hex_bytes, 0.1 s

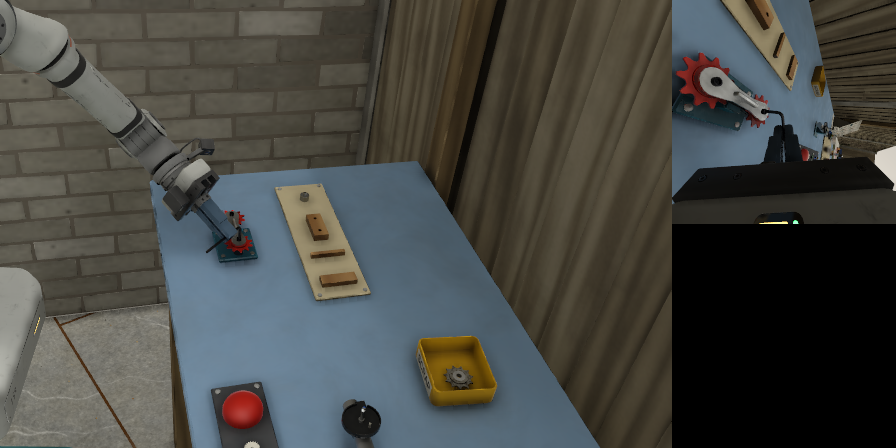R -97 831 1015, 72 50 -48, 42 -86 -28, 3. Camera 910, 7 61 79, 99 -11 0

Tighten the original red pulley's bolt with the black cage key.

8027EE7E47FB740871FF9
